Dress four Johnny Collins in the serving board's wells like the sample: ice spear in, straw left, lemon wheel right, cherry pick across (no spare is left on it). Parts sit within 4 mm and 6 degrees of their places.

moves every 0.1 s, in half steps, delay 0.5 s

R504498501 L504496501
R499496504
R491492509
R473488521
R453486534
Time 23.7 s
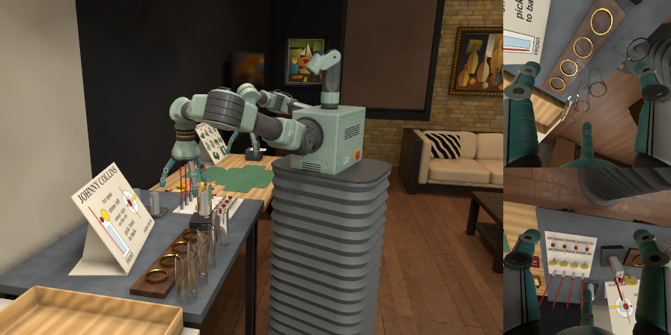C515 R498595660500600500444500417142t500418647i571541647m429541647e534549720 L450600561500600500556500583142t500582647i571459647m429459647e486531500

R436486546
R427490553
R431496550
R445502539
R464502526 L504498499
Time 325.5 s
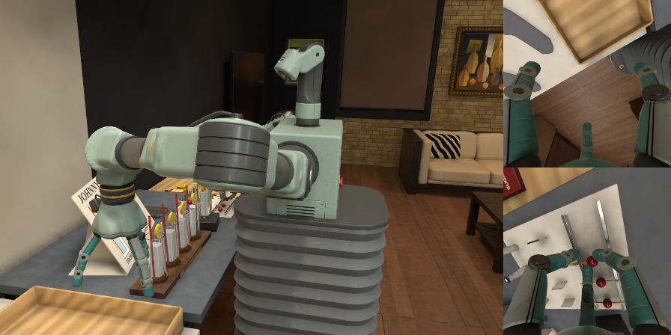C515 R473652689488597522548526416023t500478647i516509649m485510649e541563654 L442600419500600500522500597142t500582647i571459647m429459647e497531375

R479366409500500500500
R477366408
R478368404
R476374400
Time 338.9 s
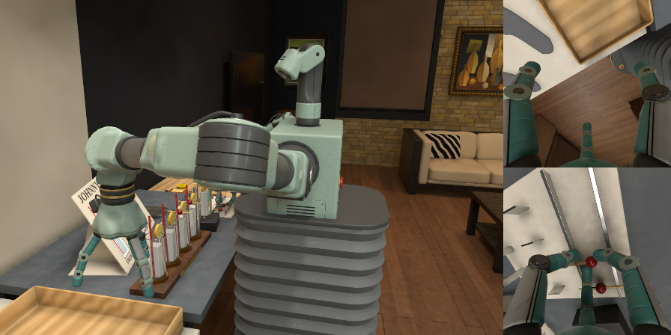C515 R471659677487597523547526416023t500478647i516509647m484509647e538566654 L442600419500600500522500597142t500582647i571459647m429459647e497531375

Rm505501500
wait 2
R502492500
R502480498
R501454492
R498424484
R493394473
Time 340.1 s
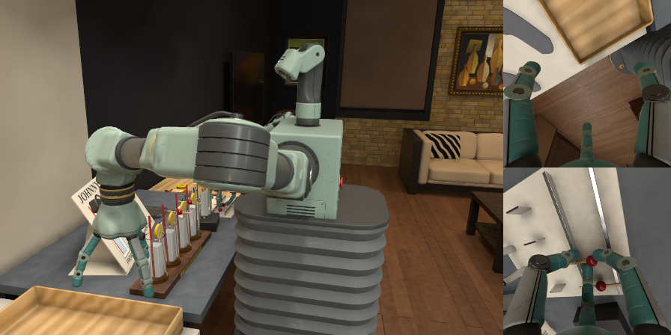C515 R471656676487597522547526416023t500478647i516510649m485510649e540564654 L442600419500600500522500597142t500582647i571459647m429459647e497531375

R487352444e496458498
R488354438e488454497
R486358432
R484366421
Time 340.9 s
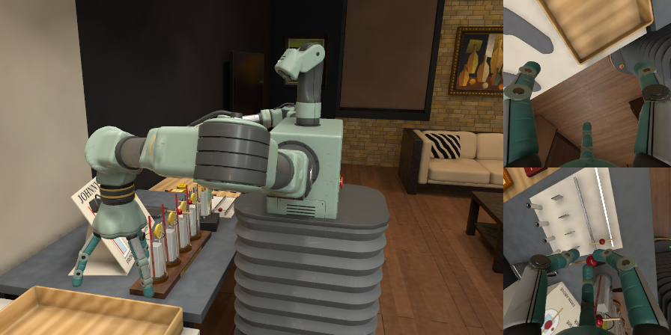C515 R467616663486596523547526416023t500478647i516510649m485510649e545554654 L442600419500600500522500597142t500582647i571459647m429459647e497531375

R467456361
R466478355e405452470
R465492348e396460465
R465502348498498500500e389462456
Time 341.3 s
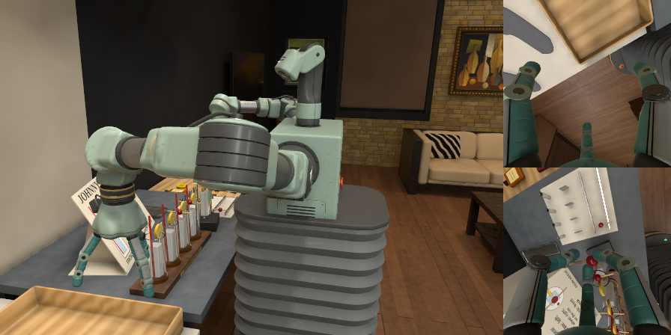C515 R464598649487596523547527416023t500478647i516510649m485510649e539546652 L442600419500600500522500597142t500582647i571459647m429459647e497531375

R465508346
R465510348
R465510348
R465510348
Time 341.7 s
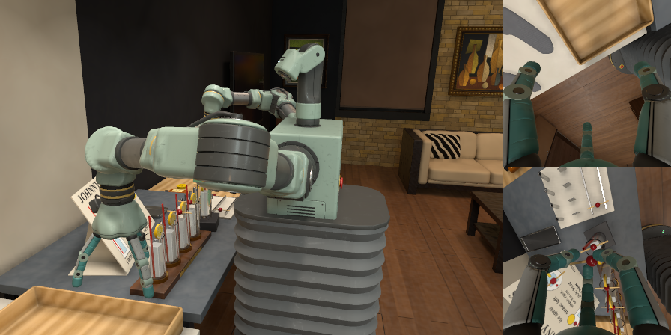C515 R458592629487596523547527416023t500478647i516510649m485510649e526539649 L442600419500600500522500597142t500582647i571459647m429459647e497531375

R467510349
R467510349
R467510349
R465508348
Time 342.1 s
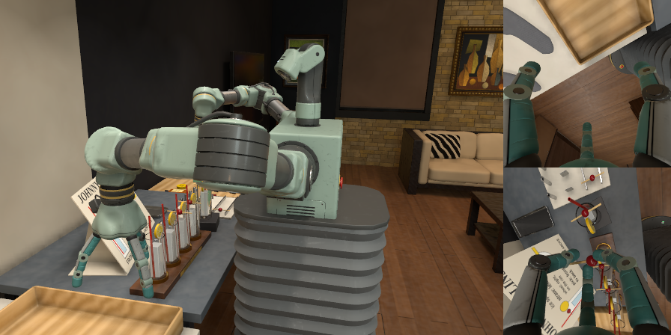C515 R452593606487596523548526416023t500478647i516510649m485510649e508535641 L442600419500600500522500597142t500582647i571459647m429459647e497531375

R467510349
R467510351
R468514355
R472524373
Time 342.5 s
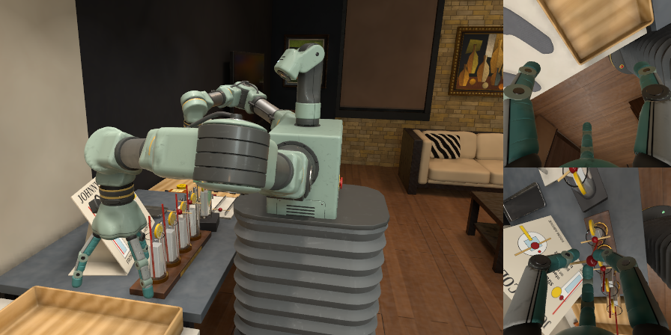C515 R446595584487596523548526416023t500478647i516510649m485510649e490533628 L442600418500600500522500597142t500582647i571459647m429459647e497531375

R477534396
R486540432
R493538461
R500526484
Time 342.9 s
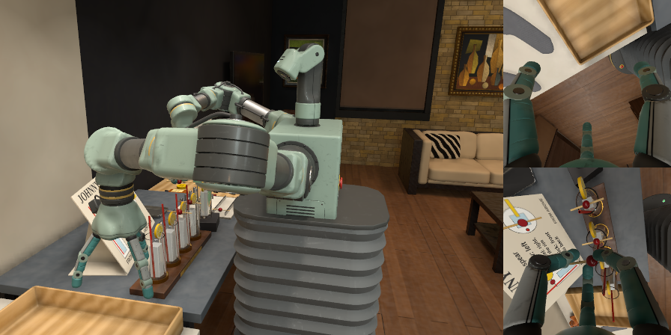C515 R441596561487597523548526416023t500478647i516510649m485510649e474534610 L442600418500600500522500597142t500582647i571459647m429459647e497531375

R502514496
hold
hold
hold
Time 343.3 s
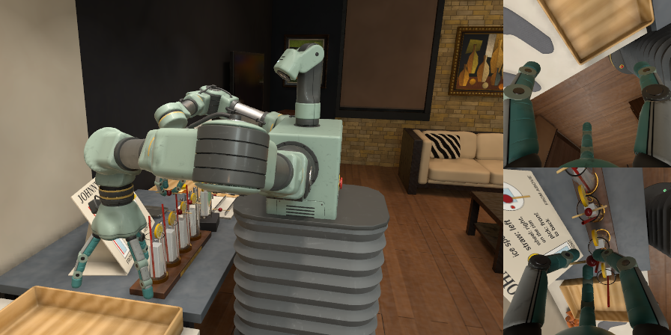C515 R437601545487597523548526416023t500478647i516510649m485510649e466537598 L442600418500600500522500597142t500582647i571459647m429459647e497531375

hold
hold
hold
hold
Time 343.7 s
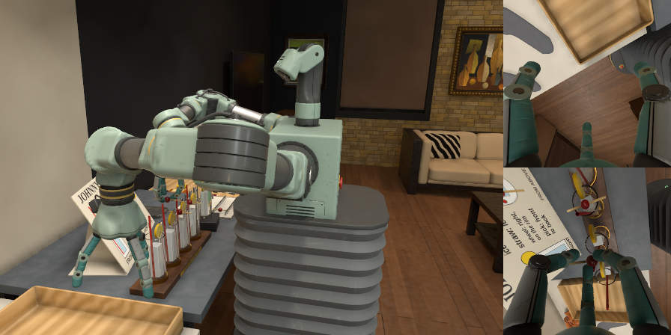C515 R436604544487597522548526416023t500478647i516510649m485510649e466539597 L442600419500600500522500597142t500582647i571459647m429459647e497531375

hold
hold
R503498504
hold
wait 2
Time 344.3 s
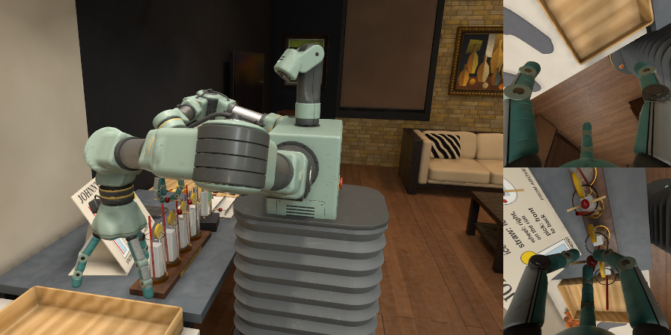C515 R436604544487597522548526416023t500478647i516510649m485510649e466539598 L442600418500600500522500597142t500582647i571459647m429459647e497531375

hold
R500502502
R498506502
R496522501500502500500
R494538501
R498554500
R500564500
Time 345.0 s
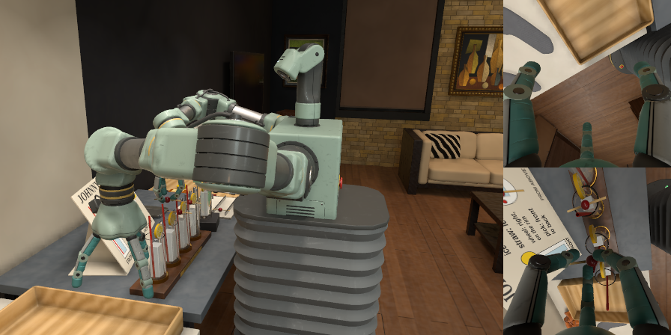C515 R436604544487597522548526416023t500478647i516510649m485510649e466539598 L442600418500600500522500597142t500582647i571459647m429459647e497531375

R504564499
R506560499
R506552499
R506542501
